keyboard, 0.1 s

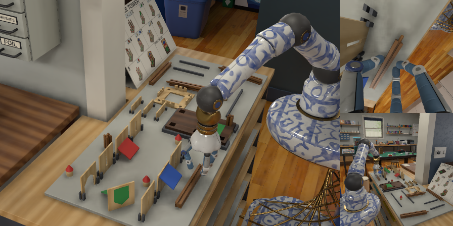R 142 932 1066, 1 100 -1, 91 -1 -42, 21, tips 0 -39 147, 7 4 147, -8 4 147. Base. Camera 991, 2 57 82, 100 -4 0

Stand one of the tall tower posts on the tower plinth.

> f9 x1
